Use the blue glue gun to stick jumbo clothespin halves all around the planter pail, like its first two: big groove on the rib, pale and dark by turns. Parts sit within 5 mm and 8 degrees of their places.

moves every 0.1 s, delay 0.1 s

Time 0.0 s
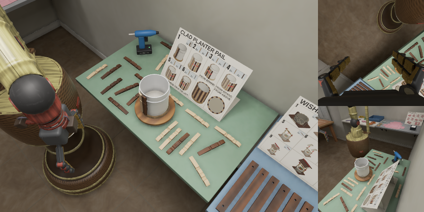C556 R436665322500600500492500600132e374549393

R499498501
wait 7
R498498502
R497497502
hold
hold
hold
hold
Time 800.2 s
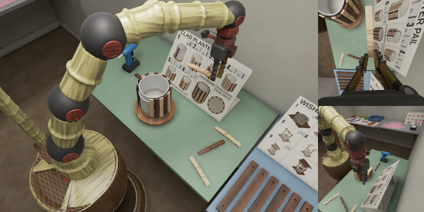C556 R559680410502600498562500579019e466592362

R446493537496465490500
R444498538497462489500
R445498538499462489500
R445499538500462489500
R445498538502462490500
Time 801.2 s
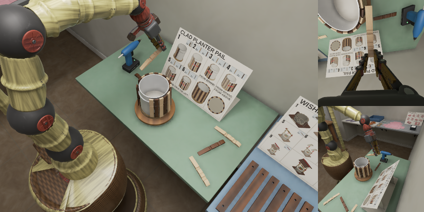C556 R500676453535589529435501576019e425579350

R443512530509467496500
R441517525509469497500
R441519522509471498500
R445519520509473499500
R449517518508475500500
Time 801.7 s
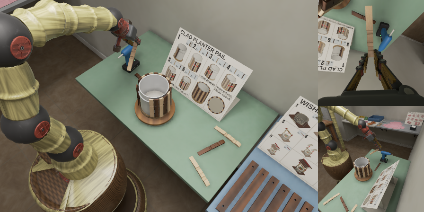C556 R472684467520582554406501533019e420579344

R452516518508476500500
R451516518509476501500
R449517518509475502500
R445518519509474503500
R444519519511473504500
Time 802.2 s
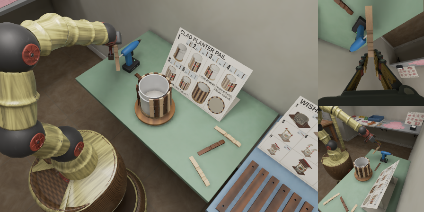C556 R443695478490572569401501485019e420587346

R453521516516477507500
R465521511522482510500
R481521504528490513500
R493520500532496515500
R502517497530500515500e516545526
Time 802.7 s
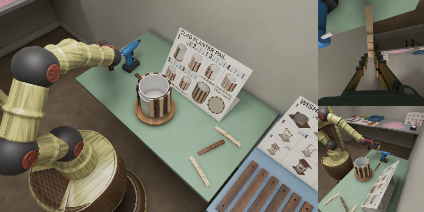C556 R423707484459542581411499455019e422609352

R505512497524501512500e519530534
R506507499516501508500e515517529
hold
hold
hold
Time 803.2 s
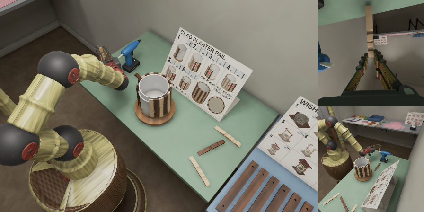C556 R424713483455511589411500455019e429623363

hold
hold
hold
R502498499
R502498498
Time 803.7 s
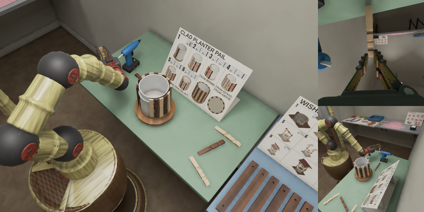C556 R424713483455511589411500455019e429623363

hold
hold
hold
R501503498
R502507496
R504509492
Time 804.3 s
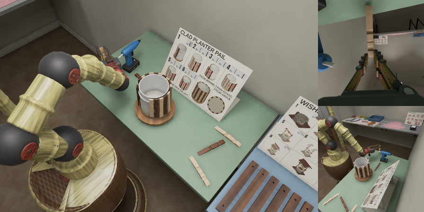C556 R425714483455511589411500455019e429623363

R505507487499500499500
R508505481496500498500
R510506476493500497500
R513509473490500495500
R513512472487500493500
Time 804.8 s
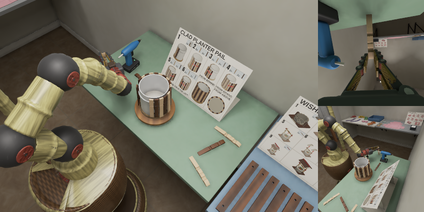C556 R428717476455516588411500455019e430622360

R513515472485500492500
R512518474484500492500
R510518479483500492500
R508518484482500491500
R506517487482500491500
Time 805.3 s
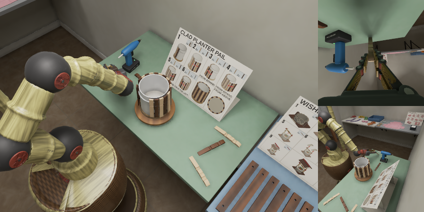C556 R435726462460546579411500455019e428614353

R504516489483500491500
R504515490483500492500
R503514492483500492500
R503513494483500491500
R502512496484500491500
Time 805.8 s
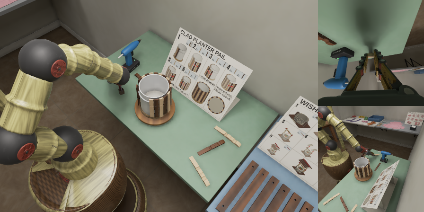C556 R437735458469573561411499455019e427606355

R501511497484500492500
R500510498483500492500
R500509499483499491500
R500508500484499491500
R499507500484500492500
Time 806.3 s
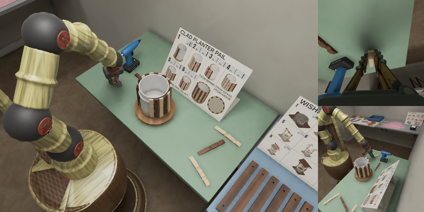C556 R438741457482591537411500455019e429597369

R499506500484500492500
R499505500486500493500
R500503500489500494513
R500501498493500496500
Re502498516
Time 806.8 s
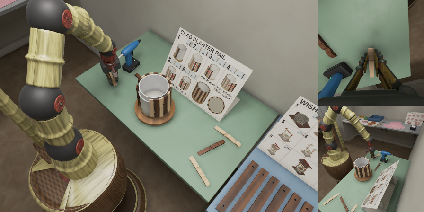C556 R437745458493599514411500455019e428594384

hold
hold
R500499499
hold
hold
hold
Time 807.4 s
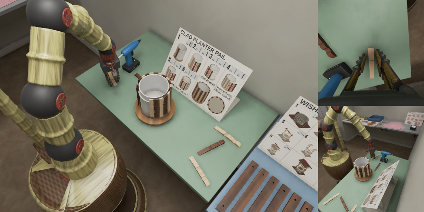C556 R437745458494599513411500455032e428594386

hold
hold
R500498498
R499498497
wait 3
R501492499
R500484497499500500540
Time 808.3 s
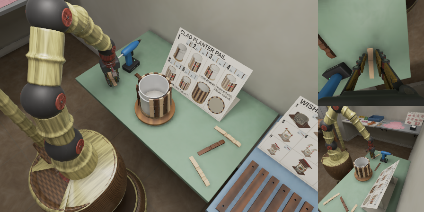C556 R437745457494599513411500455032e427593385

R492473495494498497540
R484468496486494492540
R479468507475489485540
R480473519468486479540
R489479532468486477540
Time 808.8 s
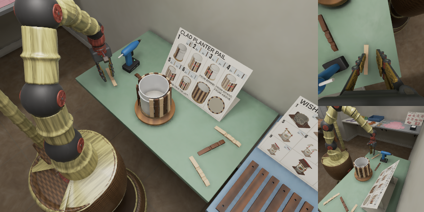C556 R430731458508599488416500445039e421591386

R499482539472488477537
R508483541475489478500
R514484544478489479500
R519485548481490481500
R523487551484491482500
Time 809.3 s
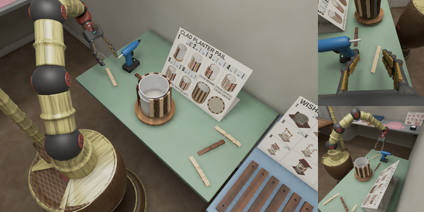C556 R432723477545576453429500430078e409615419

R527489550487492484500
R523493538491494487500
R516494525494495491500
R508495511497497494500
hold
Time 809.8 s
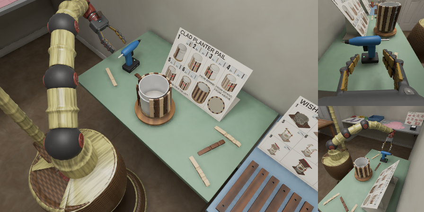C556 R443719501567551446437499422080e407644438

hold
hold
R504502496500499500500
R508505493
R515509487500498500500
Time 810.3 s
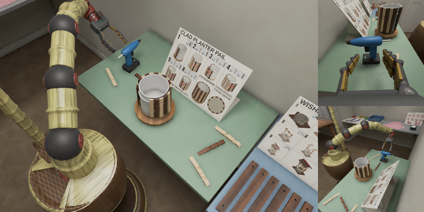C556 R444719500568550446438500421080e406646439

R520512483501498500500
R523515480501498500500
R523515481
R521514483
R518511485
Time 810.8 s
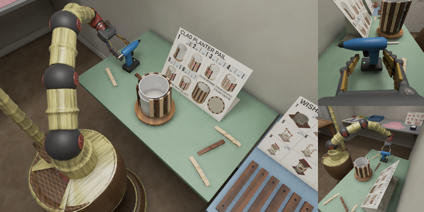C556 R455727492570550448440501420080e411640436

R512507489
R507503493
hold
R501499498
R500498499500500500482
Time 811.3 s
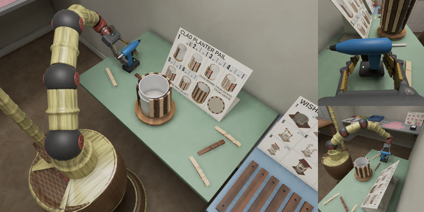C556 R460731488570550448440501420080e414638435

hold
hold
R500498498
hold
hold
hold
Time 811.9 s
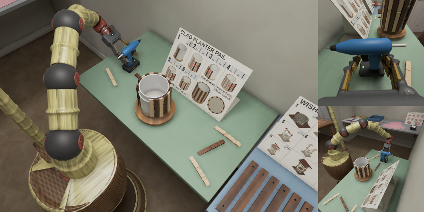C556 R460731488570550448440500420063e414638435

hold
R500498499500500500491
hold
hold
R500498498
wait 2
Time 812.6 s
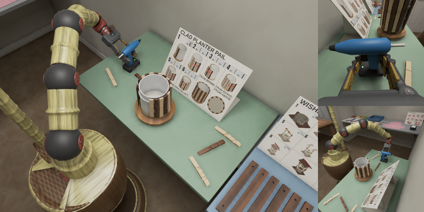C556 R460731488569550448440500420053e414639435

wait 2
R500494498
R500490497
R498483492500503501500
R496480484499506501500
R492481472499512501500
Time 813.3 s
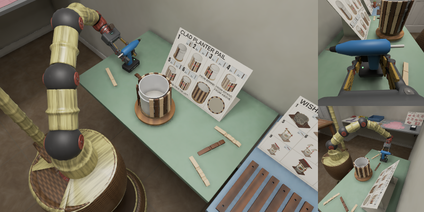C556 R459727486568550446438499422054e414636434

R488485461498518502500
R486487455498521502500
R486488452498522503500
R486488451497523503500
R485488451497523503500
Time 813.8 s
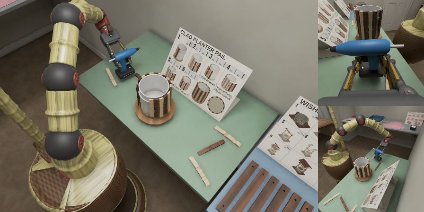C556 R453721466545551426416494445054e419628429

R485489451498523503500
R484488451499523504500
R485488452499524504500
R485488453499523504500
R485489454499522504500
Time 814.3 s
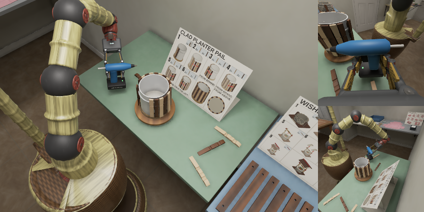C556 R445716441509550414402488483054e427617419

R486490457499521504500
R490491467500516503500
R493494479500511502500
R496496490
hold
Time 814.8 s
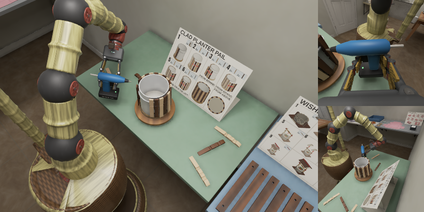C556 R439713424482550415402482511053e433607408

hold
hold
hold
R504498497
R508498496
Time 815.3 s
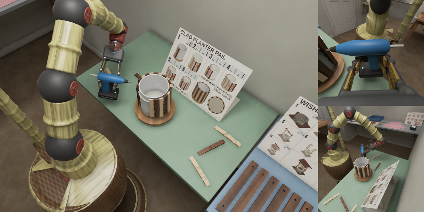C556 R439713424482549415402482511054e434607407

R513499495
R515499494
R514499494
R510498495
R505498497
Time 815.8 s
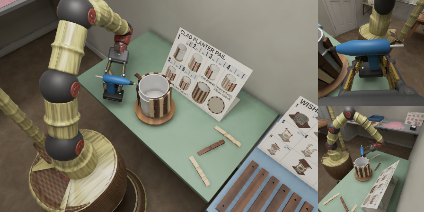C556 R446713422481549415402482511053e437607406

hold
hold
R500498499500500500494
hold
hold
hold
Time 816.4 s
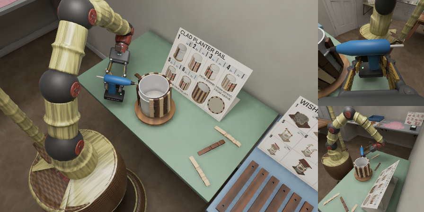C556 R447713421482549415402482511053e438607406

hold
hold
hold
hold
R500500499
R500503499
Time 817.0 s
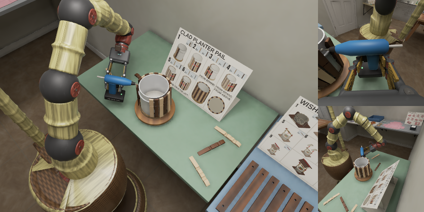C556 R447713421482549415402482511048e438607406

R500506499
R500508499
R500508498
R500509498
R500508498
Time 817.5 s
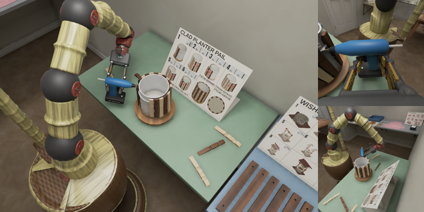C556 R447718422481549415402482511048e438609408

R500507499
R500504499500500500505
R500501499
hold
hold
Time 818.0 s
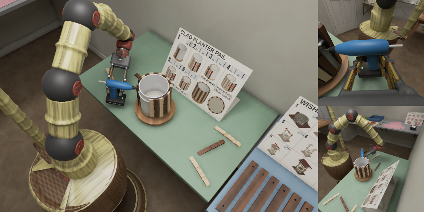C556 R447721422481549415402482511048e439612410

hold
Re501499505
hold
hold
hold
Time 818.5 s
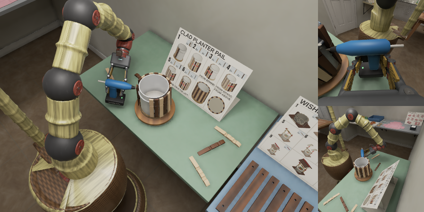C556 R447721422482549415402482511054e439611410

R496495499
R492492501
R489490507500497499500
R490490516500493499500
R498494533500486498500
R508500547500479496500
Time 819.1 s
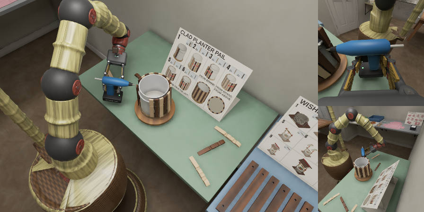C556 R444719424485549414402483508054e435611411

R515504556501475496500
R517506559501473496500
R518506560502472495500
R518507560502471495500
R518506561503471496500
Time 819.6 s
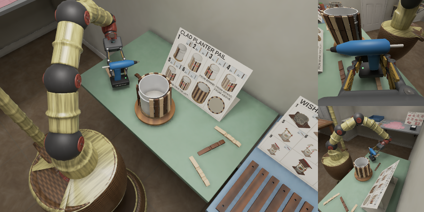C556 R449721451522550416406489469054e424624426

R518507561503472496500
R517507555504474496500
R514509546503478497500
R510511529503485498500
R506512515502492499500
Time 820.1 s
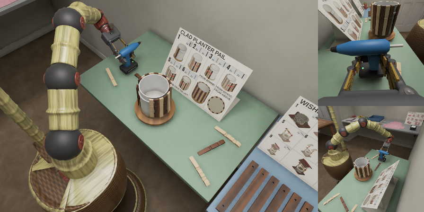C556 R458726484563550440432498427054e415637434

R503510504501496500500
R501507501501498500526
hold
hold
R500500498
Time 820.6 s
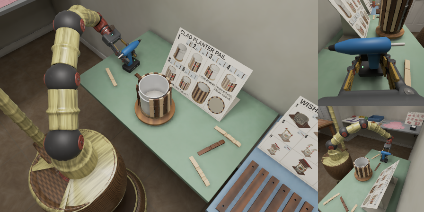C556 R459731488568550446438500422054e414640436

hold
hold
hold
hold
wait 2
R497495501
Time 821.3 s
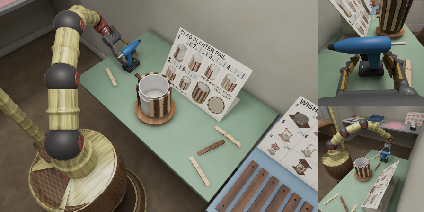C556 R459732488568550446438500422080e414640436

R492493505
R485489510
R479485514
R474480519500500501500
R470480519502501502460
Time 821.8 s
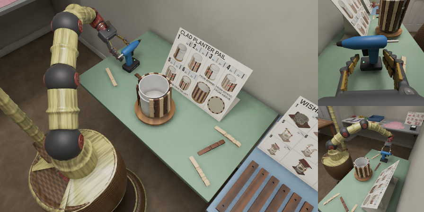C556 R452727494568550446438500422080e411642437

R469485510507505508460
R470492498513509515460
R474500485520512521500
R477508476525514525500
R479511472528516525460
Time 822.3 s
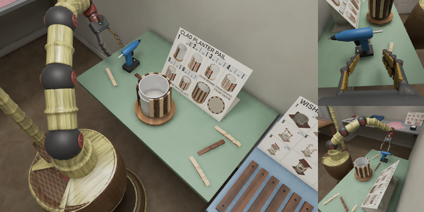C556 R438723496552570450430501429079e410633433

R479511473529516524463
R479513475528515522500
R482517479525513519500
R486521482521511514500
R492520488513507508500
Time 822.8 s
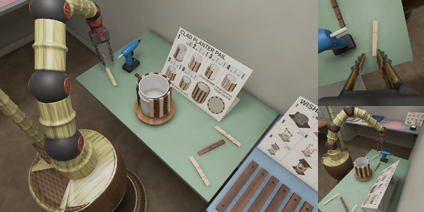C556 R428731484510598485414501449038e418604407

R498515494505503504500
R500508498
Re501499506
R500498497501500500500
hold
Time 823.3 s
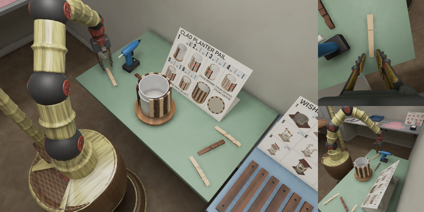C556 R426738481502600496411500455036e420602403

hold
R500502499500500500496
R501507499
R501511498
R500512497
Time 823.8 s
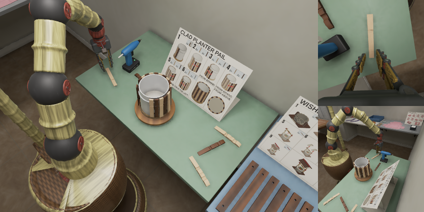C556 R426740481502600496411500455036e420602403

R500510497
R500506498
hold
R500499499
R500498499500500500484
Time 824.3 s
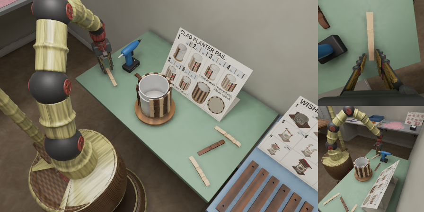C556 R426745481502600496411500455032e420604406

hold
hold
hold
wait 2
R501493498
R502486496499499499500
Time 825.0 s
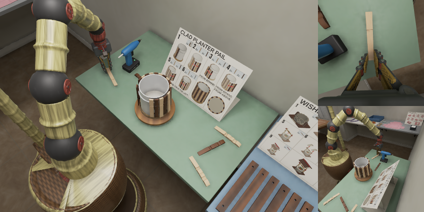C556 R426745481502600496411500455018e420604406

R506481489494496497500
R511481479488492493500
R518487468481488488500
R524493459475484483500
R528496455473482479500
